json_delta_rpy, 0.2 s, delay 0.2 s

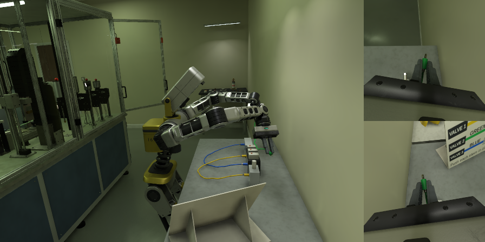R 553 -211 245, 14 -62 -77, -98 -22 0, 12. L 567 447 243, 17 62 -77, 97 -26 0, 12. Base. Camera 375 -1291 704, -20 94 -27, 98 19 -7

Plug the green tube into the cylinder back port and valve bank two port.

{"right": {"position": {"x": -20.7, "y": 9.5, "z": 9.4}, "rotation": {"roll": 2.8, "pitch": 1.8, "yaw": 6.8}, "grip": 0.00}, "left": {"position": {"x": -22.7, "y": -5.5, "z": 9.9}, "rotation": {"roll": -2.5, "pitch": 1.5, "yaw": -7.0}, "grip": 0.00}}
